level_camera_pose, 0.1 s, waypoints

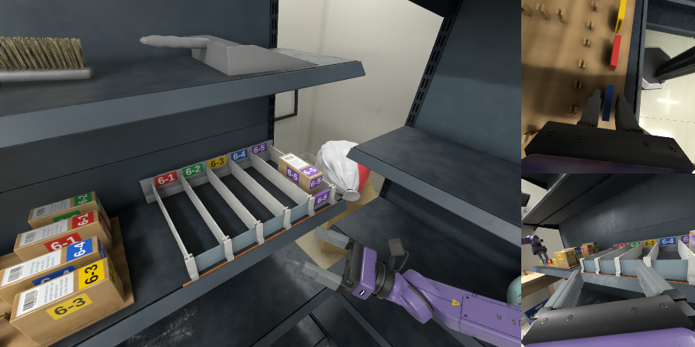R 119 432 334, -90 -15 40, 41 -1 91, 94. L -636 449 53, 43 86 27, 53 0 -85, 28. Base. Head 0 34. Camera 1399, 0 57 82, 100 0 0
R530608333410485540541499591094 L341612263543586527553500415028 B500500500 E500500

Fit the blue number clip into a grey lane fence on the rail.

R530608334410485541541500591094 L341615263543586527553500415028 E497499
